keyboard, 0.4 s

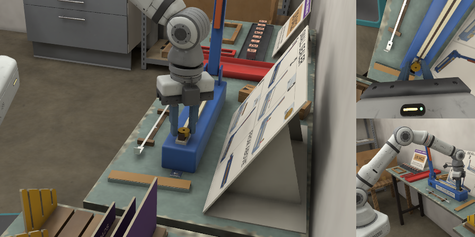R 30 509 900, 0 100 1, 95 0 31, 30. Base. Camera 592, 2 47 88, 100 -4 0

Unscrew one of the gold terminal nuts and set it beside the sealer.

> d5 r1 s1 e51 j1
